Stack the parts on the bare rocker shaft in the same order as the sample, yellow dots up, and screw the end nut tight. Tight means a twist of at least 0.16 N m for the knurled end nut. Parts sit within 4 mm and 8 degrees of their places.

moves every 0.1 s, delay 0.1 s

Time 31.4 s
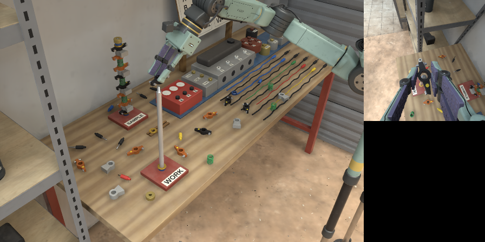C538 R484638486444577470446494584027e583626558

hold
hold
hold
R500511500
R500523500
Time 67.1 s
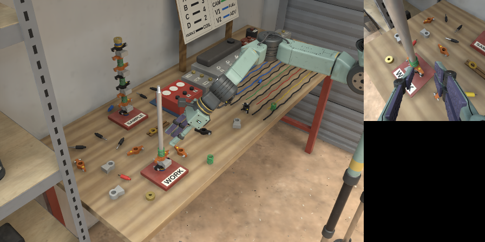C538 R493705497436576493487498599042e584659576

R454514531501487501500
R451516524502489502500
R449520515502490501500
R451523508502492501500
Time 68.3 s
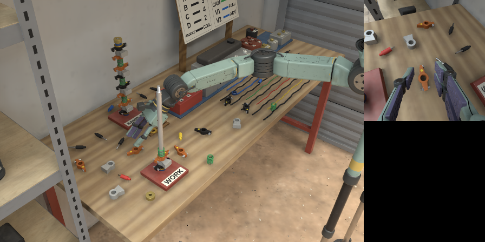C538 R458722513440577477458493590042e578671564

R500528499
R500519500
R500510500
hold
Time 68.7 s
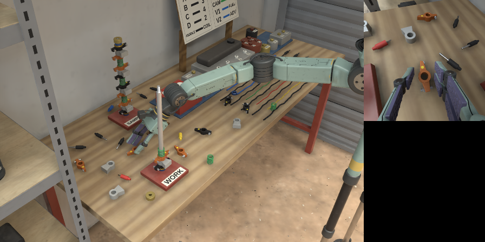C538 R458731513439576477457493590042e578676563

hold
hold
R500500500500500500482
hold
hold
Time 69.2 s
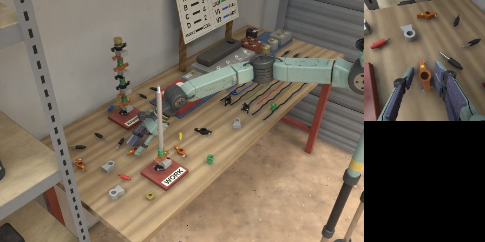C538 R458732513439576477457493590042e578676563

hold
hold
R501500500500500500495
hold
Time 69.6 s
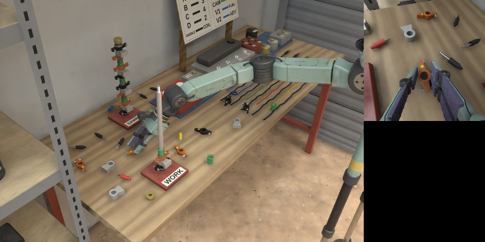C538 R458732513439576477457493590027e578676563

R500500500
R500492500500501500500
R501479501501502499500
R509467511501506499500
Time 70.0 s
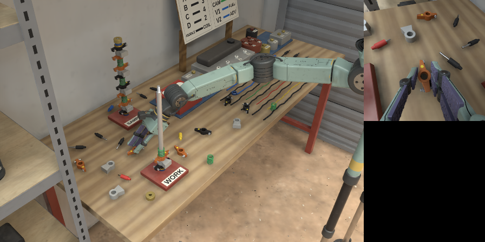C538 R458730513439576477458493590027e578676563

R522462526500510499500
R533463541500514498500
R538468546500514497500
R540471546500514497500
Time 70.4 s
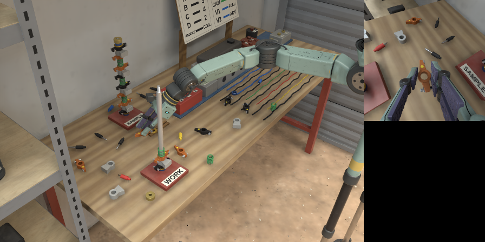C538 R468715524438577487472493596027e583667575

R541473545500513498500
R542473546500513498500
R543474546500514498500
R543475545500515498500
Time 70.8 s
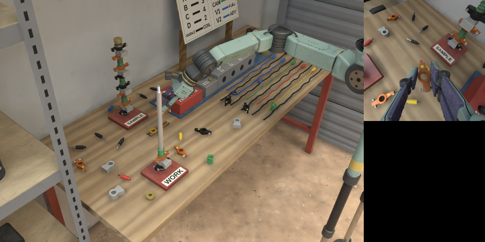C538 R485704543438578499490493599027e597658591

R543474544500515498500
R544474544500515498500
R545474543500515499500
R544474542500516499500
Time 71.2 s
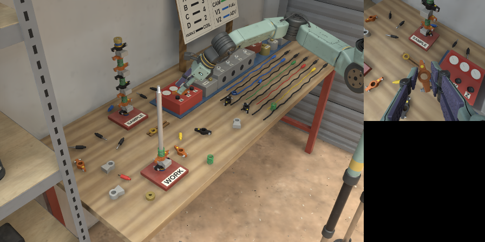C538 R503694561440579512511493599027e612650603

R544473542500517499500
R545472542500518499500
R546471542500518500500
R546470541500519500500e540485509
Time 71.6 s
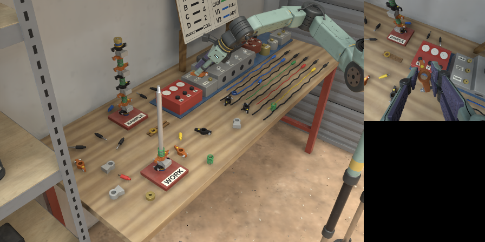C538 R522683577445579526534493594027e629643610

R545470540501519500500
R544470540501519500500
R543469540501520500500
R543468541500521501500
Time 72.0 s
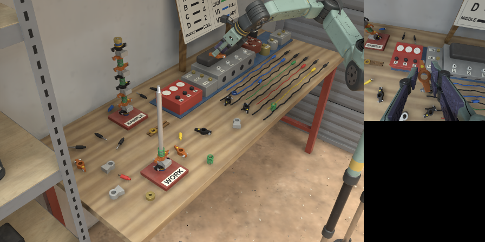C538 R540670594453579540557493582027e645637612

R543466542501521501500
R543467542501521500500
R542466542501522500500
R541466543501522500500
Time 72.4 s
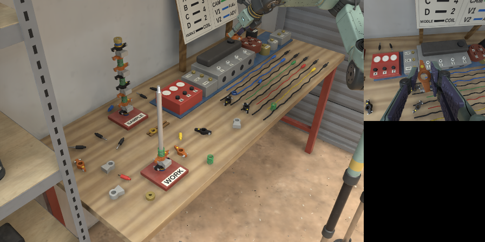C538 R558657610465578553578493562027e659629611

R540466544501522500500
R539467545501523500500e516485492
R538467545501525500500
R531474539501524500500
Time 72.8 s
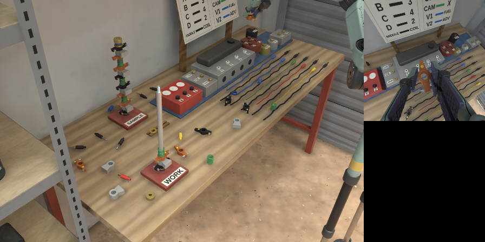C538 R574644628483577561594493534027e669623608

R522483528501520500500
R511493515501513500500
R504497506501507500500
hold
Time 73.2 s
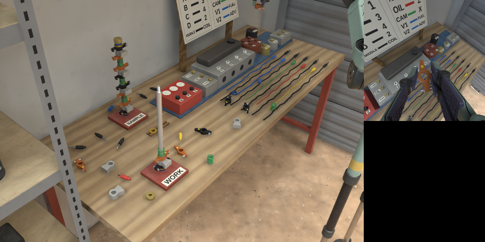C538 R582638638499577564599493510027e669618605

hold
hold
B500501500
B499504500
R500500500 B498507500
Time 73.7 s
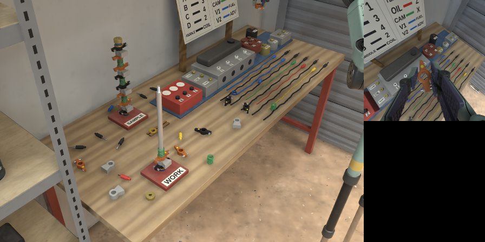C538 R582638638499576565599493509027e668617605

B496510500
B496512500
B495515500
B494517500
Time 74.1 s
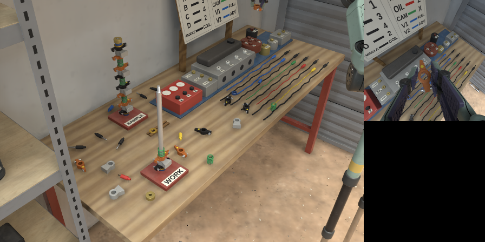C538 R579638634499576565599493509027e666617602

B493520500
B493523500
B492525500
B491528500
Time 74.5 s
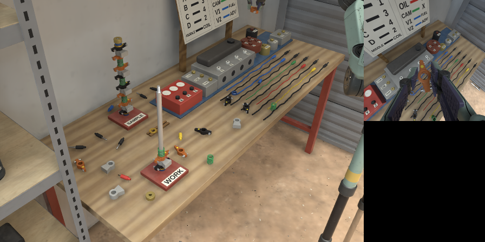C538 R574638627499576565599493509027e662617595

B490530500
B489532500
B488534500
B488536500
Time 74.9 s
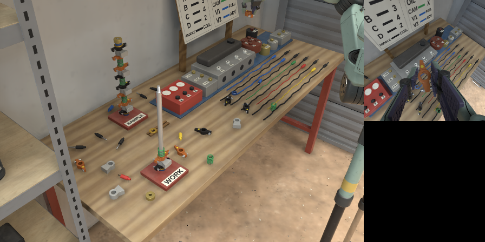C538 R567638615499576564599493509027e655617584

B488538500
B487540500
B486542500
B486543500
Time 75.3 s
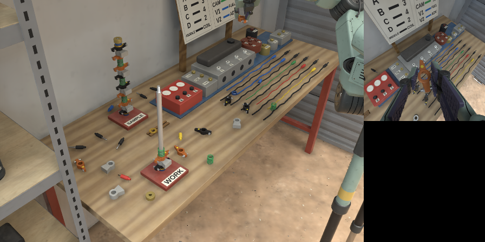C538 R558638601499576564599493509027e646617570

B486543500
B485545500
B485547500
B485547500
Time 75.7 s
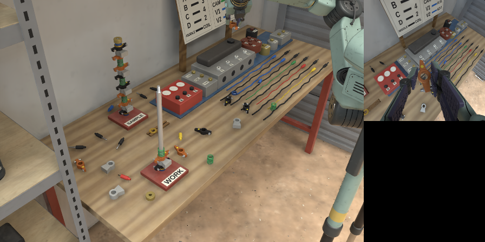C538 R548638585499576564599493509027e636617554

B484548500
B484548500
B484548500
B484549499
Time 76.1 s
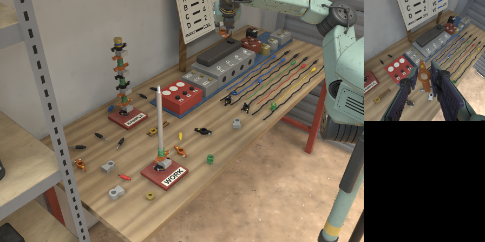C538 R537638568499576565599493509027e625617537

B484548499
B484549500
B484548501
B484547500
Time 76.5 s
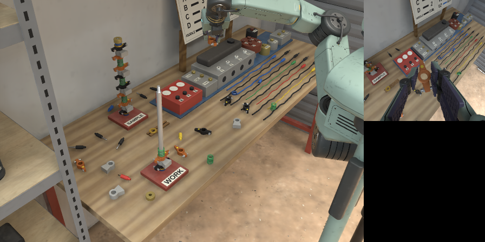C538 R525638550499576565599493509027e614617519

B484547500
B485546500
B485546500
B486544499
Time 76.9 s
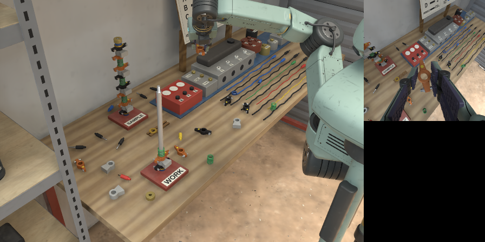C538 R515638533499576565599493509027e602617502

B486544500
B487541500
B487540500
B487538500
